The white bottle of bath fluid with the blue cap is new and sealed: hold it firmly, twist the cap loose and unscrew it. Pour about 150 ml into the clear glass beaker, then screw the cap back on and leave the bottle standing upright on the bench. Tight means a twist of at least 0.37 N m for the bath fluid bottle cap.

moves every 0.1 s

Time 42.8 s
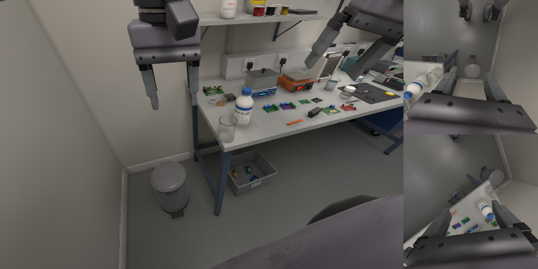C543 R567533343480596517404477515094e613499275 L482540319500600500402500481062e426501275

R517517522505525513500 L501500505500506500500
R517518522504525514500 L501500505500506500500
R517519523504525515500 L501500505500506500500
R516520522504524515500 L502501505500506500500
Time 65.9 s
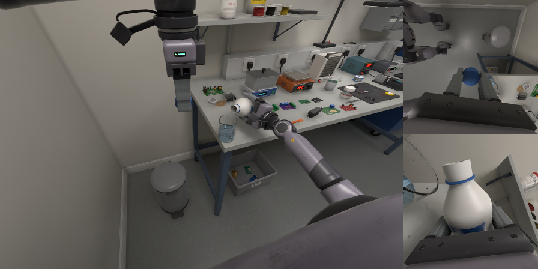C543 R537589399449505586525405520077e586594283 L485547329500600500485500599036e439498274

R498505499490500511500
R499501499491500512500
R498498498491500512500
R497497497490500511500
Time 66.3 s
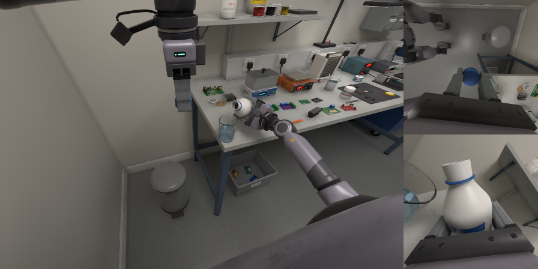C543 R537591399448508585542416534077e584596283 L485547329500600500485500599036e439498274

R497492497491500511500
R496477496494500507500
R494462494496499504500
R490455490496499503500
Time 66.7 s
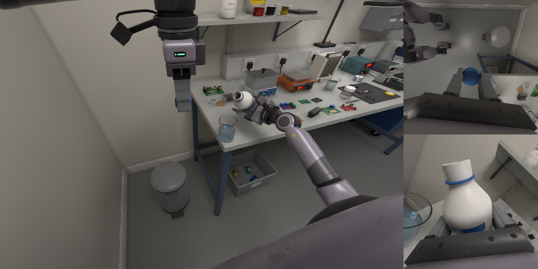C543 R535581397446511583551425543077e583596284 L485547329500600500485500599036e439498274

R486457484495498504500
R478469476493497507500
R471481468490496510500
R467493464489495511500
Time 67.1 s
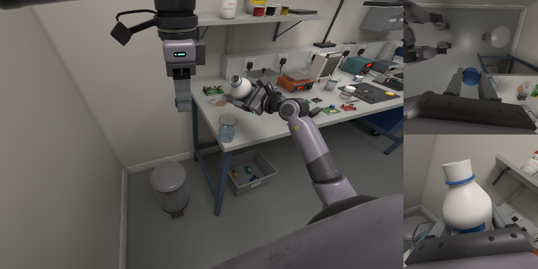C543 R525567387441515580556436553077e579597285 L485547329500600500485500599036e439498274

R466500462488494511500e481514487
R466504462488494511500e479515485
R465506463488495511500e481514483
R465510463488495511500e482513480
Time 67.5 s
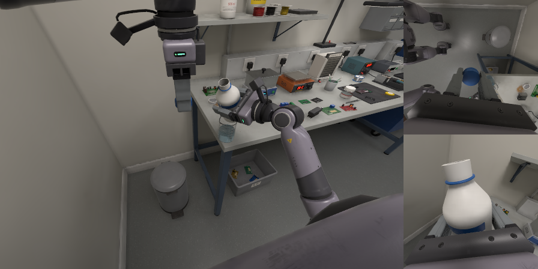C543 R510569370433518572560458568077e570603278 L485547329500600500485500599036e439498274

R467515464488495511500e482513475
R468519464488495511500e482513472
R468520465489495510500e483512470
R468521465489495510500e483510468
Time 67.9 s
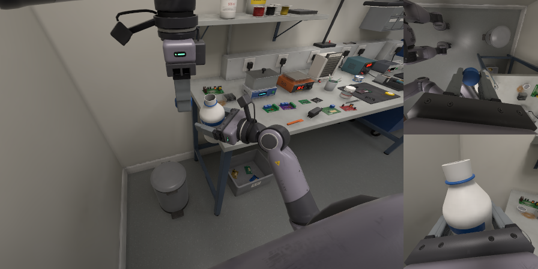C543 R496577354425518563560481578077e562609266 L485547329500600500485500599036e439498274

R470520465489495510500e484507467 L500501500
R470520465491496508500 L500508500
R470520467494497506500 L500517500
R476516474 L499522500
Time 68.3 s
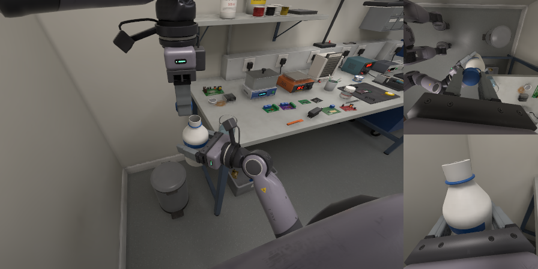C543 R482586339419516556557499582077e555611251 L485551329500600500485500599036e438499274

R484512481 L500522500
R492506490 L500514500
L500504500
hold
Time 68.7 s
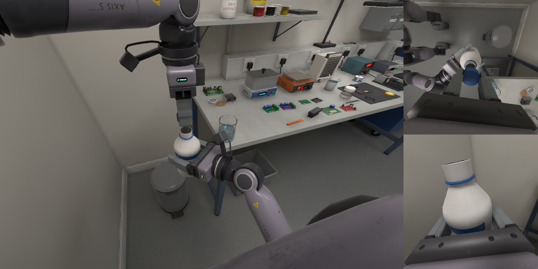C543 R477590334419516556557500582077e553611246 L485557329500600500485500599036e436501275

hold
L500507499500495500500
L500514499500490500500
L500516499500489500500
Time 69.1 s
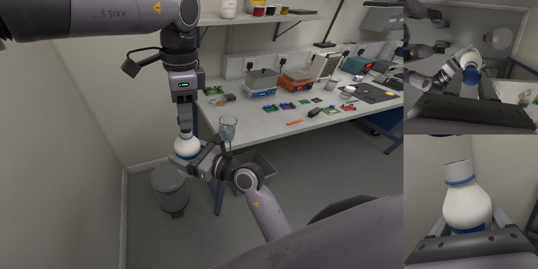C543 R478590334419516556557500582077e553611246 L485560329500600500478500598036e436501276

L500514499500490500500
R500499499 L500511500500492500500
L500510500500493500500
L501509500500494500500
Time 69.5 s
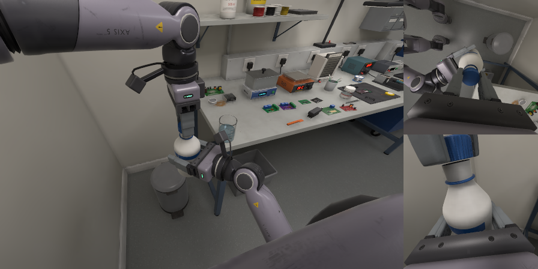C543 R478589334419516556557500582077e553611246 L485566329500600500465500594036e436503276

L500507500500495500500
L500504500
hold
hold
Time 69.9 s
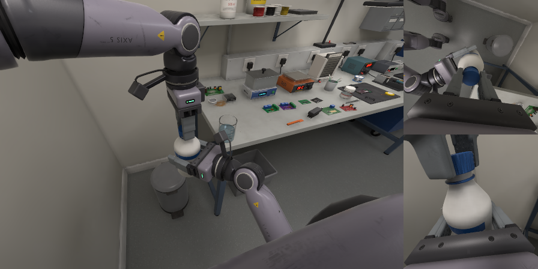C543 R478589334419516556557500582077e553611246 L485568329500600500461500592036e436503277

L501500500500508499500
L500501500500518499500
L500501500500533499500
L500501500500547499500
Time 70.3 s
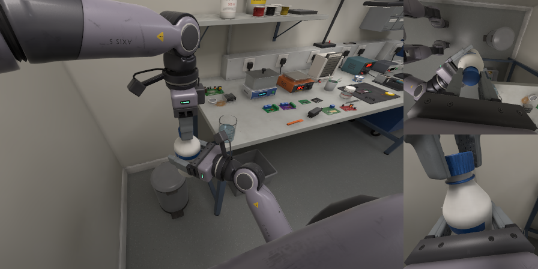C543 R478590334419517556557500582077e553611246 L485568329500600500489500599036e435504277

L501501500500553499500
L501501500500555499500
L501501500500556499500
L500501499500555499500
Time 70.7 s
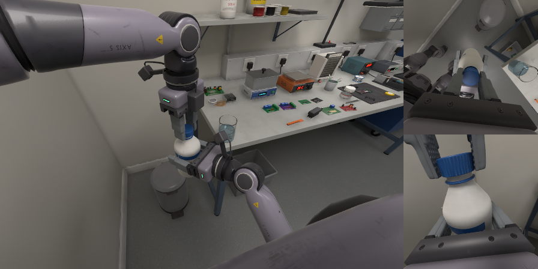C543 R478590334419517556557500582077e553611246 L485568329499600500565500576036e433508279

L500501499500555499500
L500501500500555499500
L501501500500554499500
L501501500499555499500
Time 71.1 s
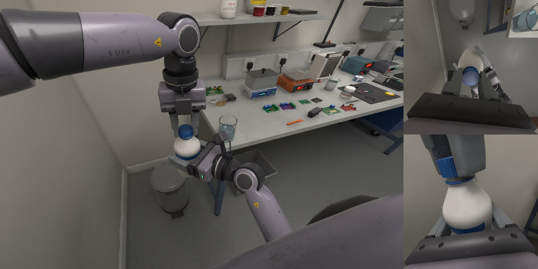C543 R478590334419517556557500582077e553611246 L485568329500600500600500503036e431512280

L501501499499555499500
L500501499500554499500
L500501499500555499500
L500501500499555500500
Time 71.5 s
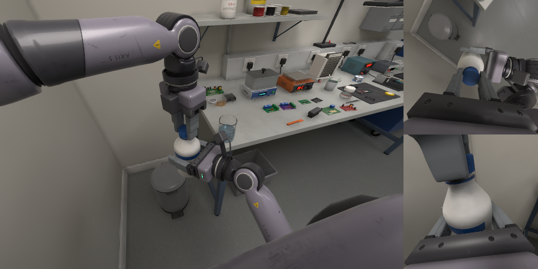C543 R478590334419517556557500582077e553611246 L485568329500600501568501427036e430515281

L500501500499555500500
L500501499499555499500
L500501499499554499500e499503501
L500501499499554500500
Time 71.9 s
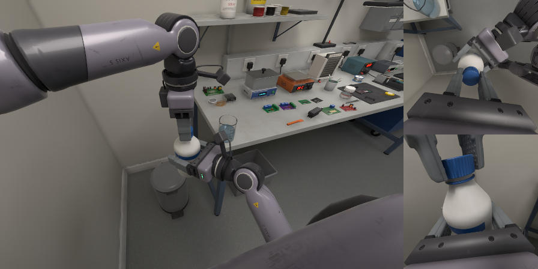C543 R478590334419517556557500582077e553611246 L485568329500600500492500400036e429517282

L501501499500555500500
L500501499499554500500
L500501500499550500500
L500501500499545500500
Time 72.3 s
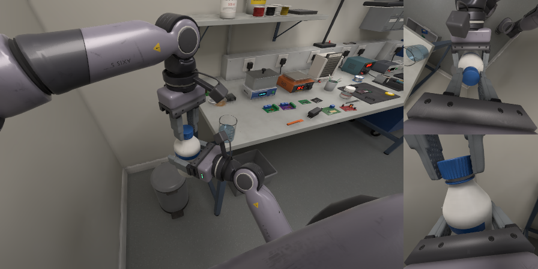C543 R478590334419517556557500582077e553611246 L485569329500600500423500436036e429519282

R500499500500499501500 L500501499500535500500
L500501499500525500500
L500501499499515500500
hold
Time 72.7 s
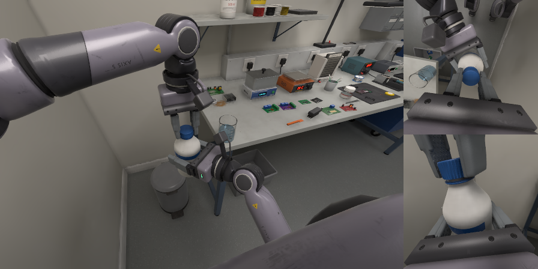C543 R478590334420516558558500581077e552611245 L485569329500600500405500468036e429520282

hold
L500500499500503500526
R499499499
hold
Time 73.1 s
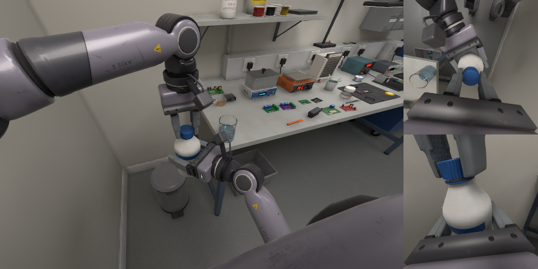C543 R478590334420516558559500581077e552611245 L485569329500600501405500468036e429520282

R499499499500496500500
hold
hold
L499498500
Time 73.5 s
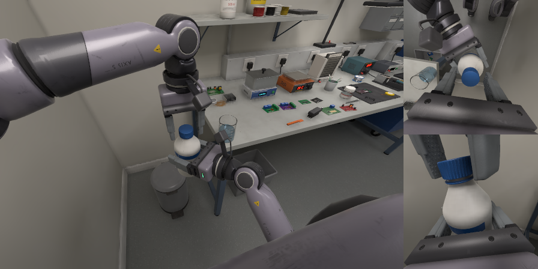C543 R478589334418516555556500583077e554611247 L485569329500600500405500470062e429520283

L500488500
R502500500 L500477500
R512500503500502500500 L500473500
R524500507500504500500 L500476500
